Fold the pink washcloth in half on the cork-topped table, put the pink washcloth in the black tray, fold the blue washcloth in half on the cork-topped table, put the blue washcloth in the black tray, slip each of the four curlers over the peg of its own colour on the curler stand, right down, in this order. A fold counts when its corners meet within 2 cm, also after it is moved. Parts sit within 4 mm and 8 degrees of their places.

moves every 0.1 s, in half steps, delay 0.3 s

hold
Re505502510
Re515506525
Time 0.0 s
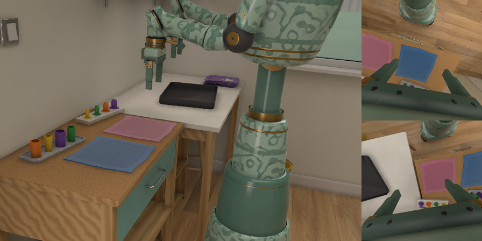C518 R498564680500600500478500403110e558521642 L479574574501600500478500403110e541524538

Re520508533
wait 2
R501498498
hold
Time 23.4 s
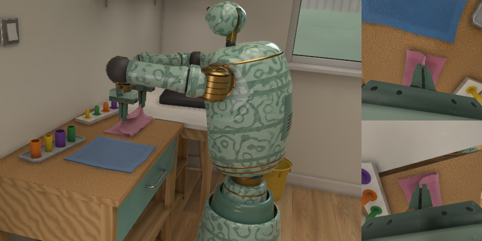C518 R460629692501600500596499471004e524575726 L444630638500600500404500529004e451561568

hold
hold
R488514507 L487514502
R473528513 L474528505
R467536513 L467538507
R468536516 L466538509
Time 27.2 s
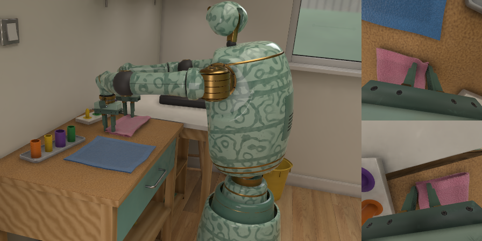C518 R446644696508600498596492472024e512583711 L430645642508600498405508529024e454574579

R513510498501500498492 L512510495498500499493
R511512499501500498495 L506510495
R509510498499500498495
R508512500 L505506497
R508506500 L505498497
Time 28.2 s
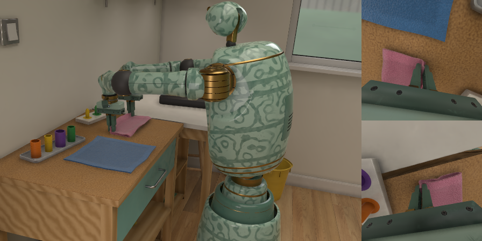C518 R448642695508600497596492472005e514583715 L433644641508600498405509529007e453573577

hold
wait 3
R508484500 L505480497
R516462496 L512458493e495466488
R523442494502500501500 L521440492499500502500
R530428490502500501500 L528428489
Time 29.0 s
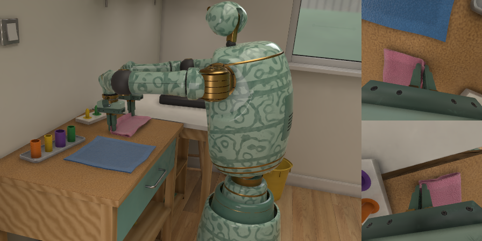C518 R449642695508600497596491472004e514582715 L433643641508600498405508529007e453573576

R534422489501500504500 L533422487501500504500
R539418488502500507500 L537418486504500509500
R539412488502500507500 L537414486504500509500
R534408489502500507500 L533410487502500507500
R525410493 L524410490501500504500
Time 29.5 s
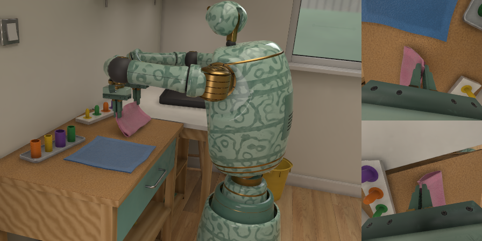C518 R455625693504600499596496472004e519574722 L440625639505600499404505529007e452561571

R516414494 L516416494
R511432497 L509434496
R507454498 L506456495498500499500
R502476499 L502478499
hold
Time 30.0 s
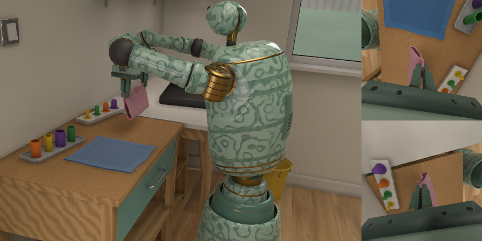C518 R462601691500600500596500472004e524559728 L447602637500600501404499529007e453545565

hold
L501500498
hold
hold
R502498501 L501498498
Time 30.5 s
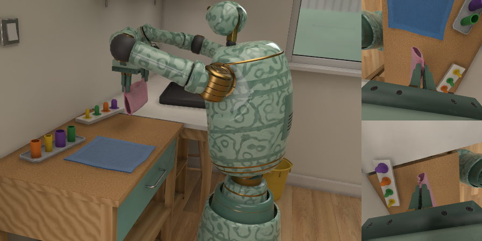C518 R463597691500600500596500472004e524555727 L447598637500600500404500529007e454541565

hold
L502498499
hold
hold
hold
